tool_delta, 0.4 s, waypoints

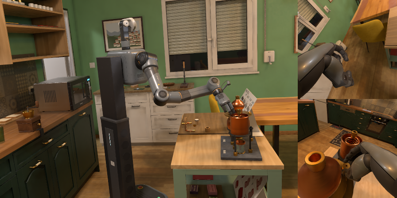R 475 456 1654, 42 91 -5, -12 0 -99, 17, tips 17 31 123, 25 64 124, 6 63 124, -13 40 58. L -43 296 2619, 0 100 0, -81 0 -59, 17, tips 17 -23 108, 26 -69 109, 6 -44 75, -13 -40 67. Base. Camera 1464, -2 20 98, 100 8 0

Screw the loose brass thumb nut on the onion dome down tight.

R500499501496499509485t502513497i499493498m500494498r500501499 L500500500500500500500t500501500i500500500m500500500r500500499 B500500500
